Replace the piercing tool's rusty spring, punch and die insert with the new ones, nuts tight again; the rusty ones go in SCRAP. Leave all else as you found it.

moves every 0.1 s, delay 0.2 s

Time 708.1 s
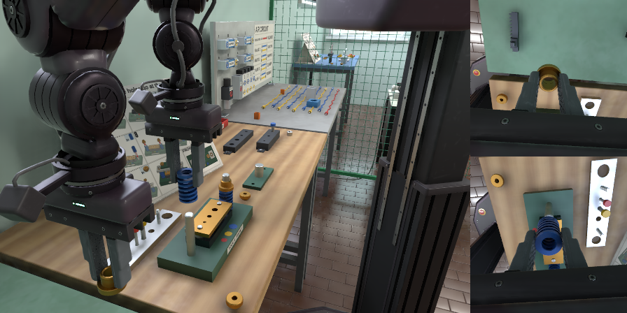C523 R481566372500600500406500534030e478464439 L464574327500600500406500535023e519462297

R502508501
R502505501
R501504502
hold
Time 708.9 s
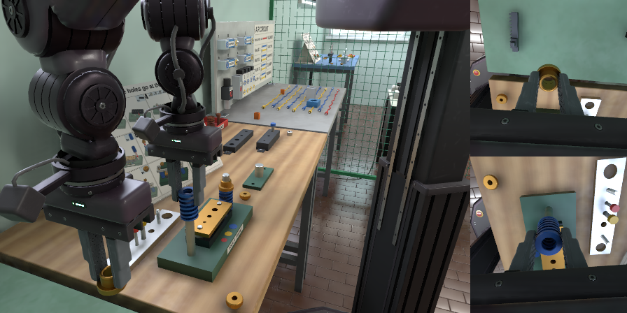C523 R481573372500600500406500534030e479469438 L464574327500600500406500535023e519462297

R501528501
R501528501
R501528501
R501525501
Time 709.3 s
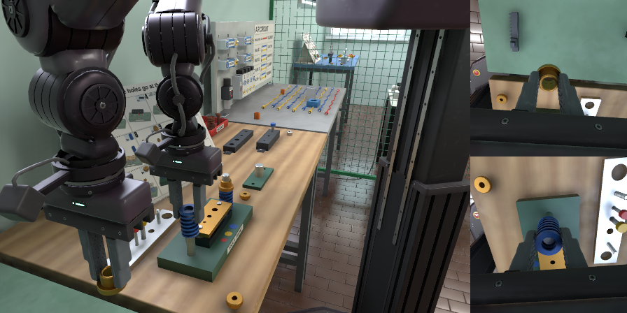C523 R481584372500600500406500534030e480473435 L464574327500600500406500535023e519462298

R501516501
R501508501
R501503501
R501500501
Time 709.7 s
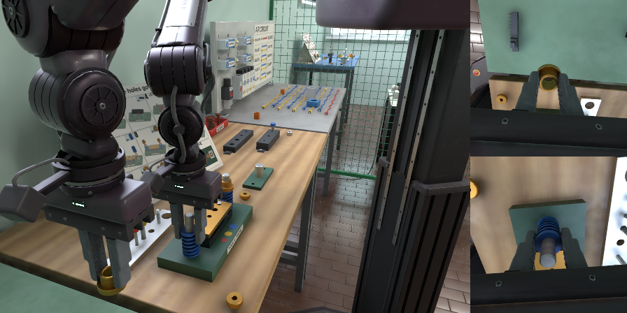C523 R481594372500600500406500534030e483481433 L464574327500600500406500535023e519462298

hold
hold
R501500501500500500516
hold
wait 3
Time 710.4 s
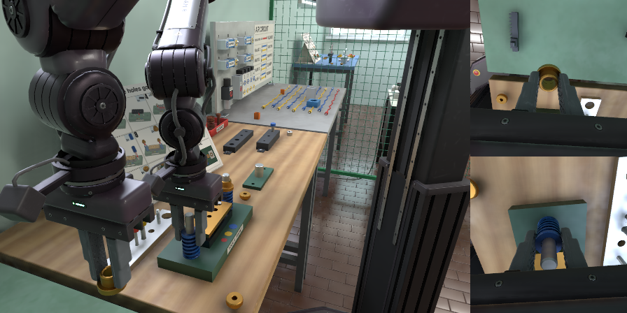C523 R481594372500600500406500534030e483481433 L464574327500600500406500535023e519462298

hold
hold
hold
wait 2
R501496501
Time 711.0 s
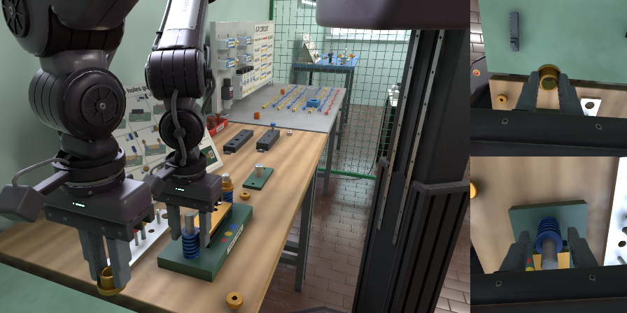C523 R481594372500600500406500534046e483481433 L464574327500600500406500535023e519462298

R501489501
R501482501
R501476502
R501472502
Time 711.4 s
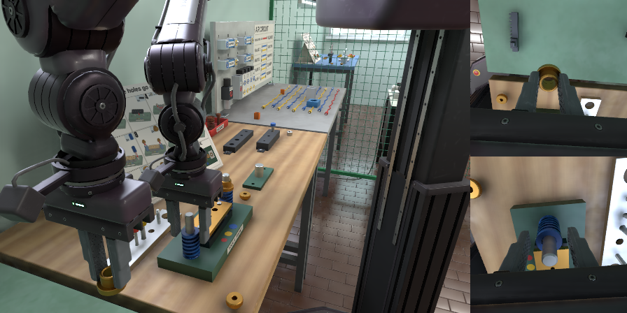C523 R481591372500600500406500534046e483480433 L464574327500600500406500535023e519462298

R501471502
R502473507500500500496 L504497509
R504477517 L509492521
R506484532 L513488534
